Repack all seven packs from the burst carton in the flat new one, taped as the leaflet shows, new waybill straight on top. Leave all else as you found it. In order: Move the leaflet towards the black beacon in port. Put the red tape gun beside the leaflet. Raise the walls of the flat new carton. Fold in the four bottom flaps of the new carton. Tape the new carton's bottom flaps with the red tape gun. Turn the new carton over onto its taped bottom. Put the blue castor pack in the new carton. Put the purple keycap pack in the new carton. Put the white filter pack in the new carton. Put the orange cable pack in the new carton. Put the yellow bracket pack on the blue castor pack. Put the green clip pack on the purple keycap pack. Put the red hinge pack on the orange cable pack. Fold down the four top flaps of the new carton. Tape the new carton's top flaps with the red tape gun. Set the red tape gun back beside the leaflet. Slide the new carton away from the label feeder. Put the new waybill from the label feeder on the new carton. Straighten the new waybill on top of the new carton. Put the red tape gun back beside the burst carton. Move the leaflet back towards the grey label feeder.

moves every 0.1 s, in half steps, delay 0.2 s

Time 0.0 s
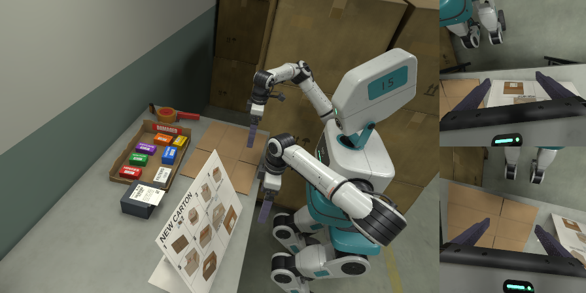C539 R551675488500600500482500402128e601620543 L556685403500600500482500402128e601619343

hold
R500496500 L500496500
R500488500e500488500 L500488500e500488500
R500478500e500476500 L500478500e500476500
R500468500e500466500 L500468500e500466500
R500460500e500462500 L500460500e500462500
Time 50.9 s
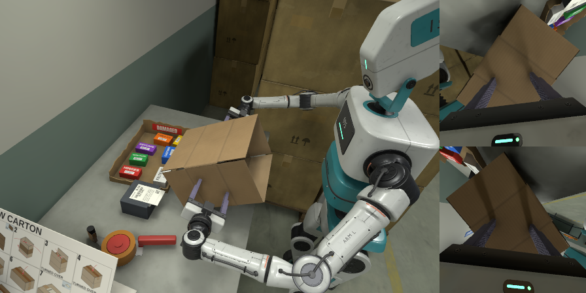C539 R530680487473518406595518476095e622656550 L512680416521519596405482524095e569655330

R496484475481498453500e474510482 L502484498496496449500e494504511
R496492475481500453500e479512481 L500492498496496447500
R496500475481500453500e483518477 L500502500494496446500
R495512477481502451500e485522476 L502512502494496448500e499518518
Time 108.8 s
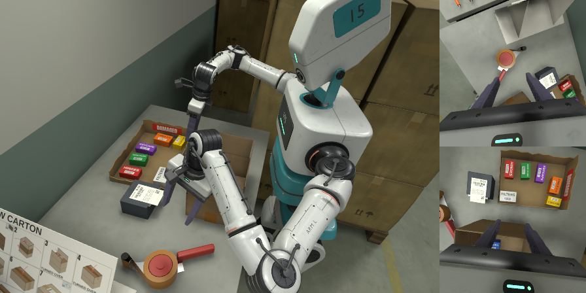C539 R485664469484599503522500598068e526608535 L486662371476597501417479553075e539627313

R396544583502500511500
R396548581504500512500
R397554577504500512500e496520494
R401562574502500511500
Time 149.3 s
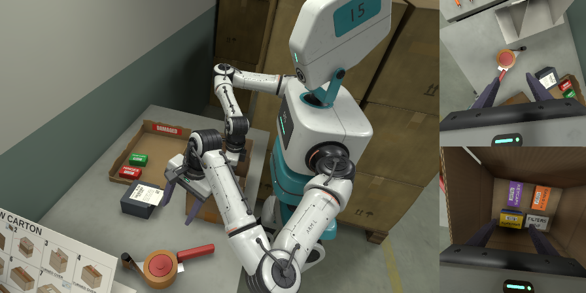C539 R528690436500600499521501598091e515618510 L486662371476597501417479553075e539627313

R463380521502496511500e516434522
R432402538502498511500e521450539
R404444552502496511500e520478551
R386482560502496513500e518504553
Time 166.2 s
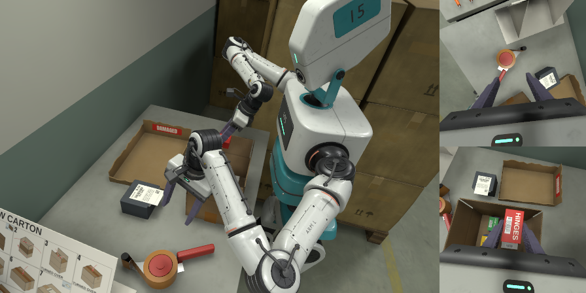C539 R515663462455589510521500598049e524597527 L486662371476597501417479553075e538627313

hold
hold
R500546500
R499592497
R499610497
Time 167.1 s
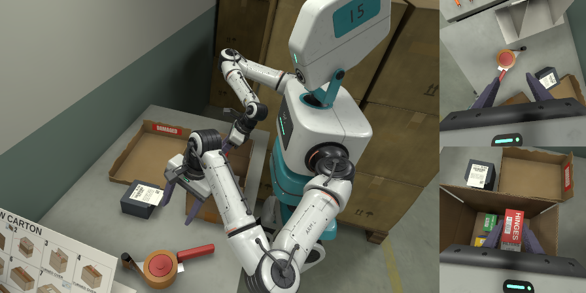C539 R514685461455589510521500598049e519610524 L486662371476597501417479553075e538627313

R485592512
R492572510
R498552506500500500512
R500526500
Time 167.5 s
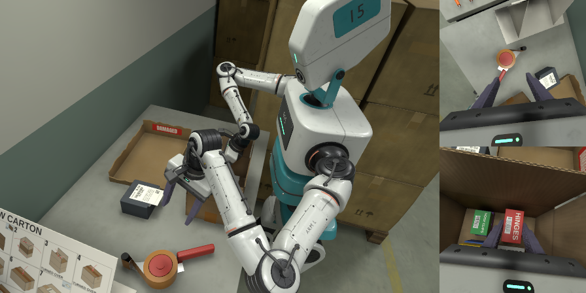C539 R512708463455589510521500598049e519623524 L486662371476597501417479553075e538627313

R501508498
hold
hold
hold
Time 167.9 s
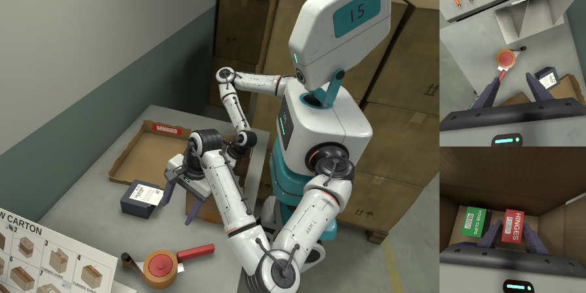C539 R511715464455589510521500598061e520628524 L486662371476597501417479553075e538627313

hold
hold
R499498502
hold
R500500500
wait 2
R506446496
R512390489
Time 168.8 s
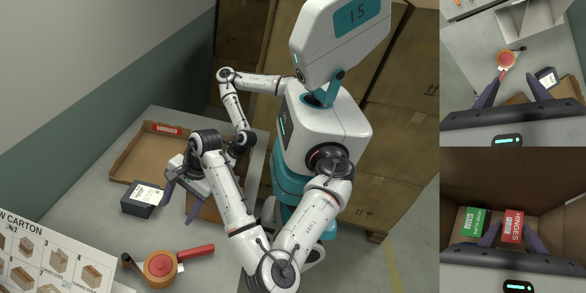C539 R511715464455589510521500598061e520628524 L486662371476597501417479553075e538627313

R515370486e496418499
R517370489e500414494
R511370493500500500500
R503370497
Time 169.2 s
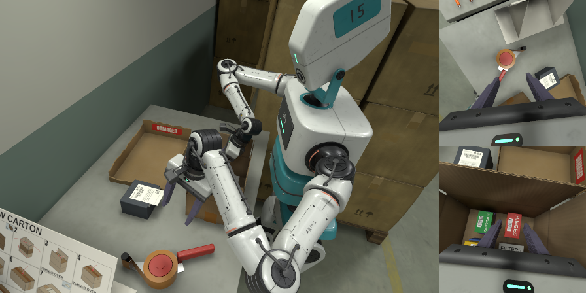C539 R513696462455589509521500598061e519617524 L486662371476597501417479553075e538627313

R500368500
R499378502
R502424501
R500474500
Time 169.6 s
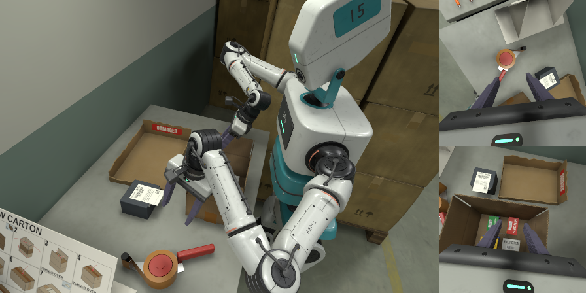C539 R515667461455589509521501598061e523599526 L486662371476597501417479553075e538627313

hold
hold
B499500501
B491500511
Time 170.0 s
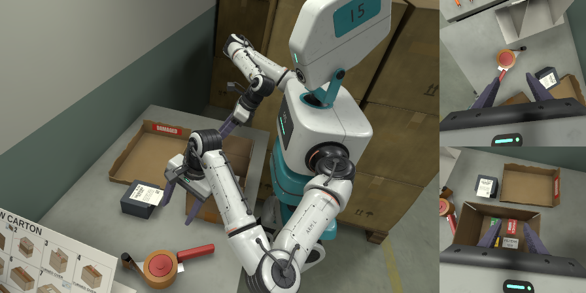C539 R515658461455589509521500598061e525594527 L486662371476597501417479553075e538627313

R502498501 B478500528
R505496498 L505498498 B467499542
B465498545
L503498499 B472499536
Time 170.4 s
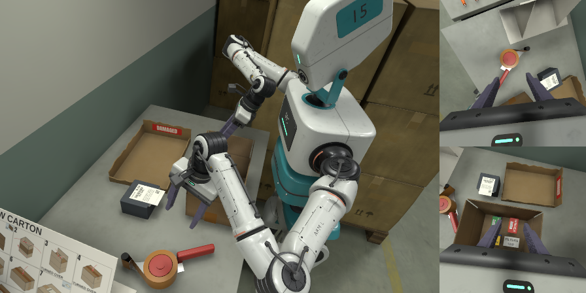C539 R517658458456589508517500598061e525594524 L492662367477597500415480549075e547627311

B486500518
R495504502 L494504504 B491500496
B483500477
R503500504 B467501460
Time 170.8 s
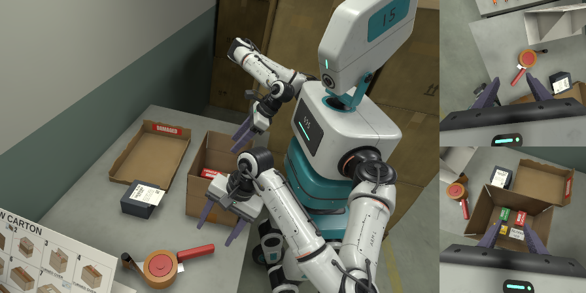C539 R529657449454589503507500600061e528594515 L513661356476597498411479540075e573627305

R509496504 L507494503 B454502448
B446503440
B444503438
L498500499 B447503442
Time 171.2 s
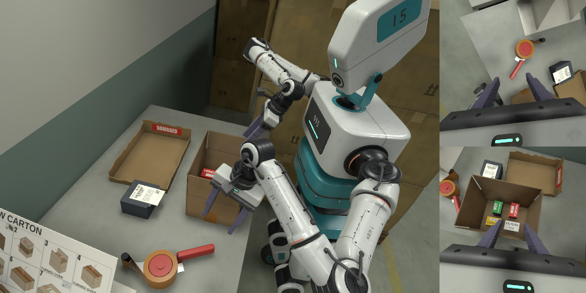C539 R543658459455589508518500598061e551594525 L517662369476597500416479550075e571627312

B456502451
B468501464
L496504497 B484501481
R494502499 L496504497
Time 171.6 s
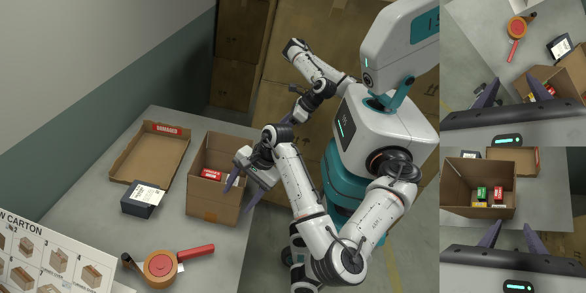C539 R574658473457589516536501593061e596594537 L532661389476597505427479565075e574627324

hold
hold
L502498500
hold
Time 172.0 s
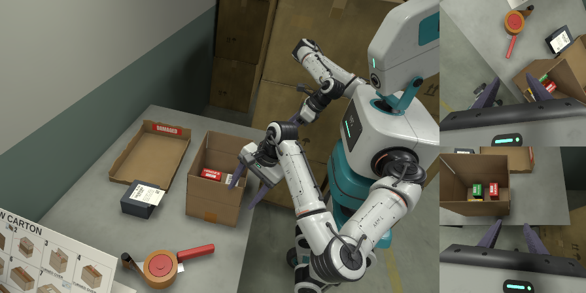C539 R576658473458589517538500593061e598594537 L532662390477597505428479566075e574627324

hold
R494500501496502501495 L497500504500502500540
R467494507473512504500 L489502519496514499540e485492516
R435490512450522506500 L480502535492528499540e473482530
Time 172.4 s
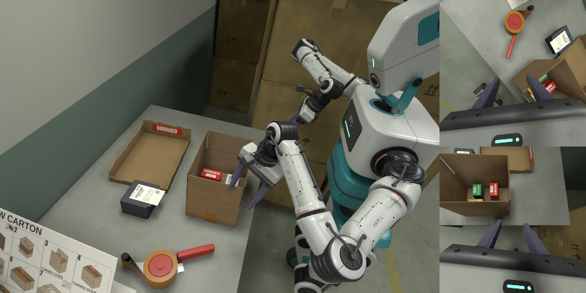C539 R576658473458589517538500593061e598594537 L532662390477597505428479566075e574627323

R422490520441528505500 L474502547492532499540e470478534
R420488520439530503500 L475502545492534499540e472478534
R420490518439528499500 L475502541492534499530e471486540
R422494520440526495500 L475504543494532499500e473494542
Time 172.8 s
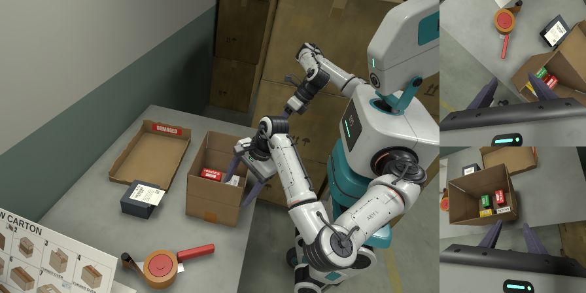C539 R565656476456590495550529581056e609603552 L529662397479598505440483578098e569624329

R424498522439526490500 L475504545494532499500
R423502524439526486500 L475504543494534499500
R427508527440524480500 L475506541492534499500
R429512527441520478500 L475506543494534499500
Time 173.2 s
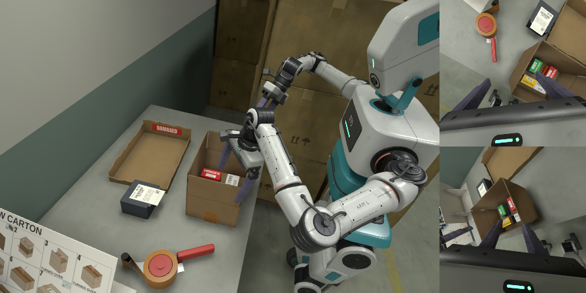C539 R548655480457583464567556548056e622615562 L523663406481598504462489592128e563622338

R431516530441518477500 L475508543494534499500
R435522530442518473500 L475510543494532499500
R438528531444514467500 L475512543494532499500
R446536532445512465500 L475514541496534499500
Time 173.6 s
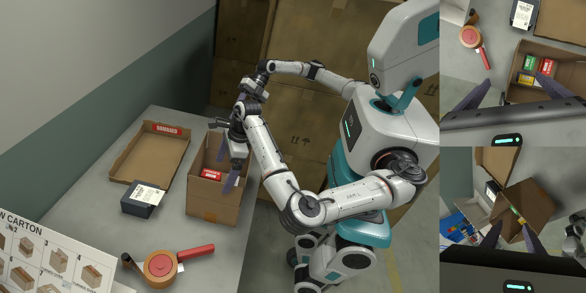C539 R530658487463564433584554506056e622628561 L517665417484599503490495599128e557621351

R467546527445510463500e463550466 L478522537496534499500
R493556519447506461500 L481528533496530499500
R513556496453502462500 L486542524498520500500
R522550475461500465500e489560466 L492552513
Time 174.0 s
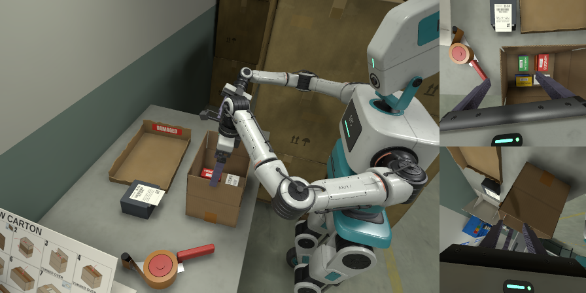C539 R521666493473541413595525482056e614640553 L512669425487599503515499599128e555622360

R516530478477500478500 L497536504500500502500
R506510491 L500510500500500502500
hold
hold
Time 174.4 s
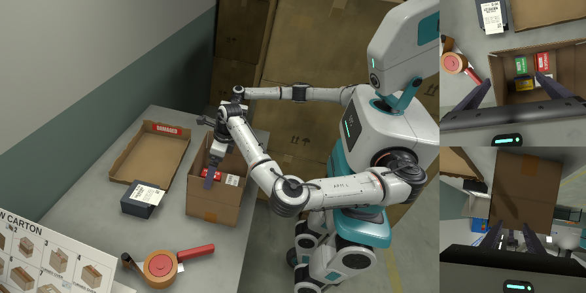C539 R524675489479524405598500479056e612648549 L510677428487599503521500598128e555625362

L500500500
hold
R498502502
hold
hold
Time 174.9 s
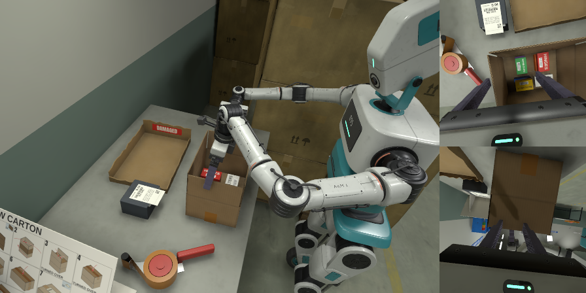C539 R524675489479524405598500478056e612648549 L510677428486599503521500598128e555625362

hold
R497498481 L501500508
R491498464500498500500 L503500519
R487502453 L506502529
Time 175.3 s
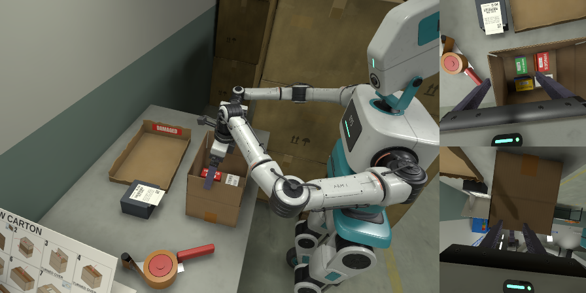C539 R524675488479524405598500478056e612648548 L510677428486599503521500598128e555625362

R486506447 L508504540
R487516439 L509510544
R488528437 L509514544
R489542442 L510520542
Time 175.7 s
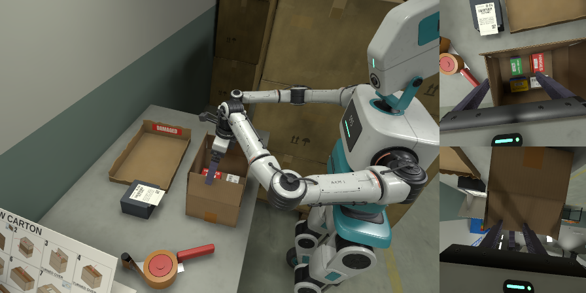C539 R521677477479524405598500479056e609650544 L512678436486599502521501598128e554625369

R491548452e483518469 L508524538
R493546465e486514473 L509532536
R497540477 L507542535
R498536489 L505552531
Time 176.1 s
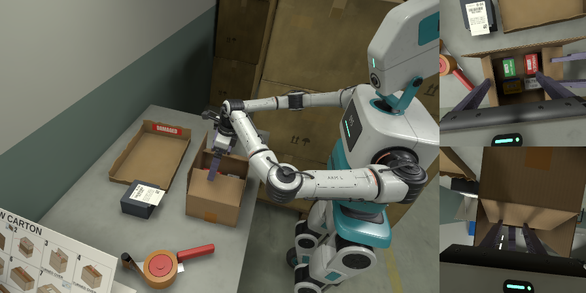C539 R519684468479524405598501479056e607654540 L513681443486599502521501598128e554626374

R498528498 L504556525
R500520498 L504554515
R501508504 L501548508e504520501
R509470532 L500530502e500506498
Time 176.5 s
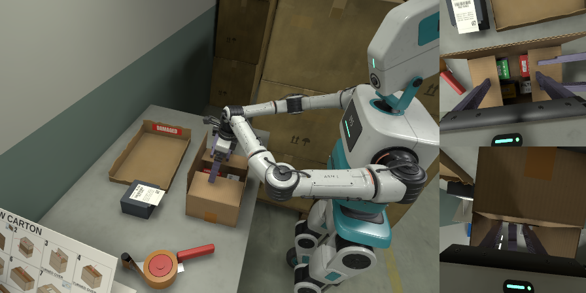C539 R519690466480524405598500479056e605656536 L514691449486599502521501598128e555631379

R520428556 L500516500e501504496
R533404546499502504500
R544396517497504508514
R554402492496504514500e565478561
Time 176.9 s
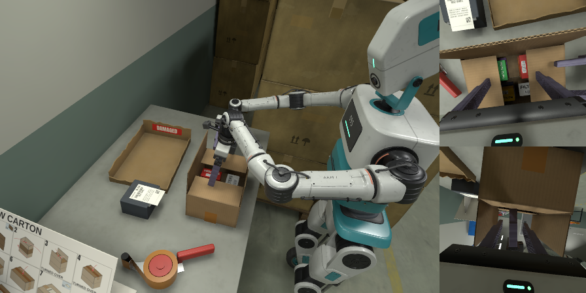C539 R523677474479524405598501478056e611652545 L514695449486599503521500598128e555633379

R565416474494504515500e569480553
R580450454494504515500e574496542
R590484441493504517500e576510530
R593502434493506517500e574514522
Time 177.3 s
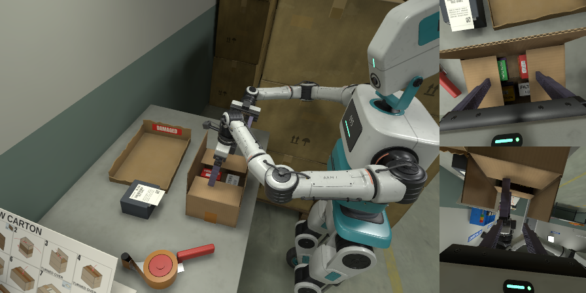C539 R535661470473519406596509474067e623648555 L514695449486599503521500598128e555633379

R594508432495506517500
R588520431495504517500
R575538435496506515500
R543568446496506515500
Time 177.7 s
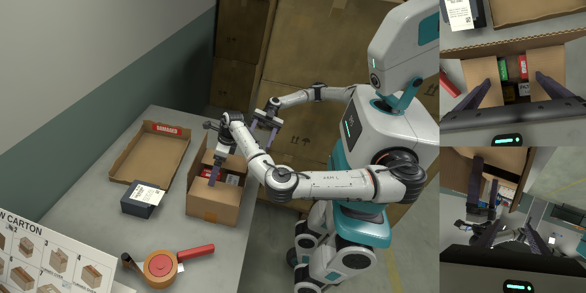C539 R555661456466512407593521469070e639650561 L514695449486599503521500598128e555633379

R510586459496506515500e522578453
R481560481
R463520502
R451502513502498500500
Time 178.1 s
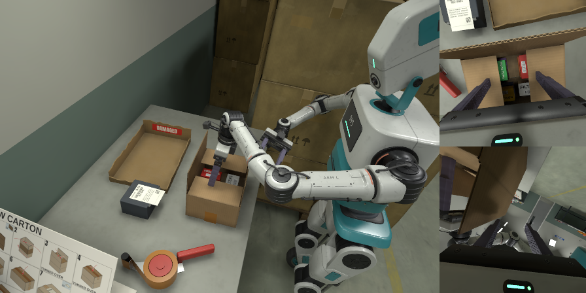C539 R563676445460505408588530463070e648663555 L514695449486599503521500598128e555633379

R449504512
R443512515502496500500
R439520517502494500500
R445534516504494499500e455506479 L502508500
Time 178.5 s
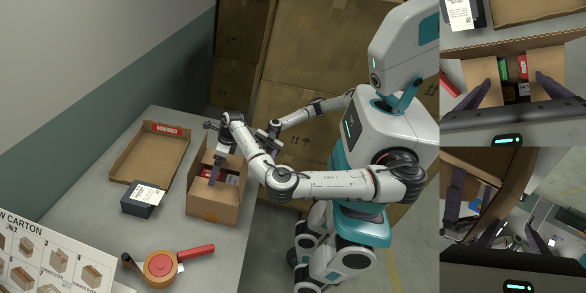C539 R553678448462505408589530465070e642666552 L514695449486599503521500598128e555633379

R460546512504494499500e463506480
R476552508504492499500
R487554506505490497500 L502500500
R497546504505492495500 L493460503501500504500
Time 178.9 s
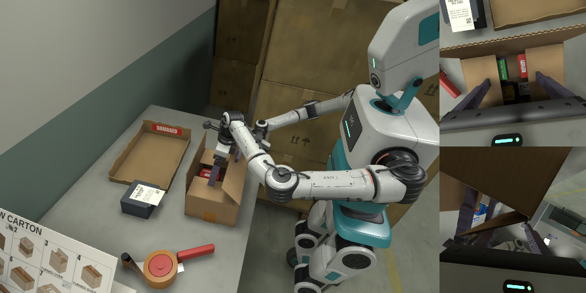C539 R543684450468506405590532471071e633668547 L514695449486599503521500598128e555633379

R504534503505494495500 L482416509502500511460
R501526504505496497500 L473394520504500515460
R503528505505496497500 L469398532504500515460
R504528503 L457408540502500512460
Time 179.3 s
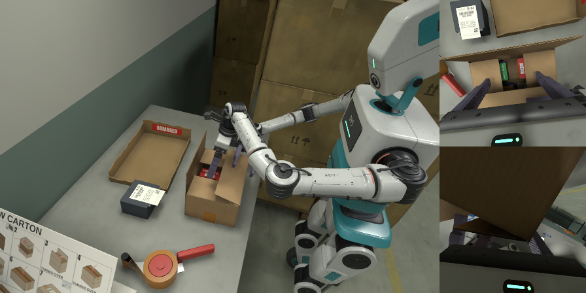C539 R542691451474508404592532478071e628670542 L511680452479598505521500598116e554626380

R506526503503498494500 L443422544502500512460
L418454542504500515465
R506516501 L404490533504500515500
L418538519503500517500
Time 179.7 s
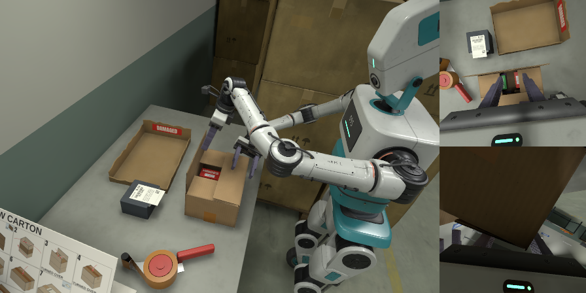C539 R542694451475508403593532479071e628671541 L498664460470595507521500598040e555616393

L450570510503500517500
L505556497e490532462
L553522488
L570506483502500502500
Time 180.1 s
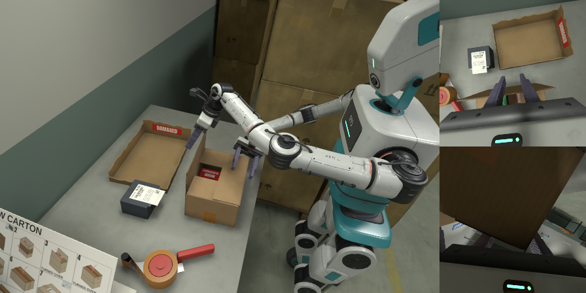C539 R542694451475509403593532479071e628671541 L488674463461592508521500598040e556620395

L568512482
L565522484
L561532485
L553544488
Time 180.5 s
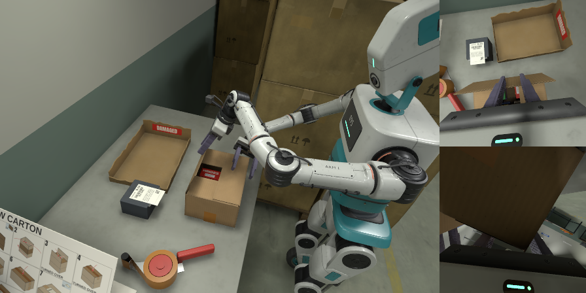C539 R542694451475509403593532479071e628671541 L501675460459591509521500598040e554623385

L542554492
L529558494
L519560495
L509556497
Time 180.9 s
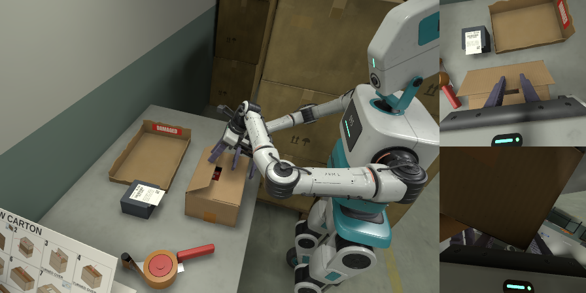C539 R543694451475509403593532479071e628671541 L511683458459591509521500598040e554628379

L502546498
L498530500
hold
hold
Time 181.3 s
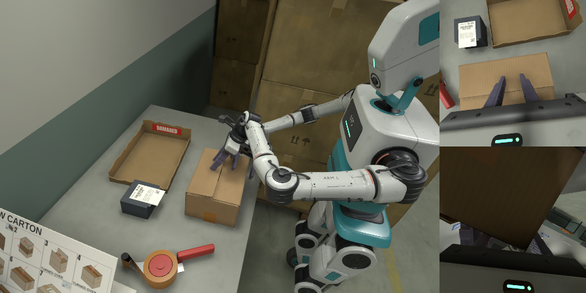C539 R543694451475509403593532479071e628671541 L513693458460591509521500598040e555633378

hold
R504494501503500480500
R504480501506500460500
R504474503507500455500e478448537
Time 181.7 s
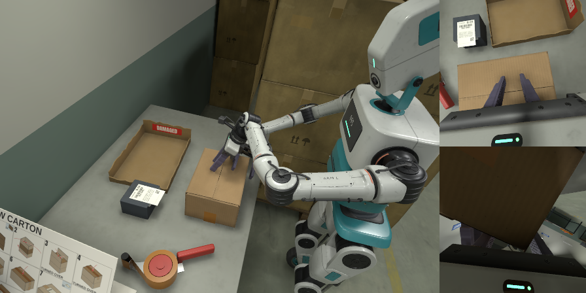C539 R543694451475509404593530479071e628671541 L513693458460591509521500598040e555634378

R499474504505500456460e473450528
R474484508502500472460e467468505
R451496517502500488460
R442502531501500496464
